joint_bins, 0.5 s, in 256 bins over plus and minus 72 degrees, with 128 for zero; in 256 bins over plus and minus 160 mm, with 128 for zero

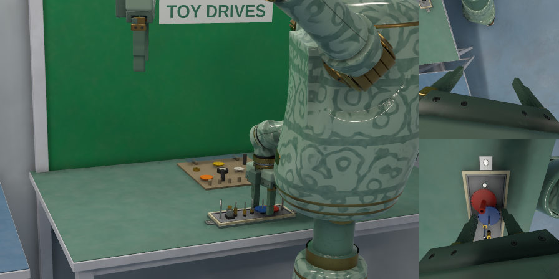R joints -41 23 0 125 46 -96 9, 134 -310 833, 0 0 -100, -55 84 0, 54. L joints 135 42 -115 94 159 -115 84, 444 242 1336, 0 0 -100, 0 100 0, 110. Torso joints 468. Base. Camera 367 1529 1550, -4 -96 -27, -100 3 3

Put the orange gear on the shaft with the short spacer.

127 134 140 140 147 112 135 125 128 128 128 128 128 128 128 255 128 128 128 128
